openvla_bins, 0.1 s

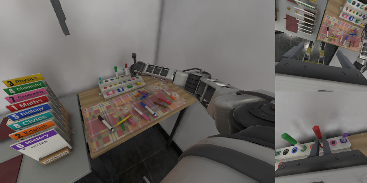R -75 -148 743, -43 -10 90, 86 -32 38, 13. L -220 -124 210, 0 77 64, 81 -37 45, 110. Base. Head -36 40. Camera 460, 0 -77 -64

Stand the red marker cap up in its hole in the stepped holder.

128 128 128 128 128 128 64 128 128 128 128 128 128 255 128 128 128 128 128
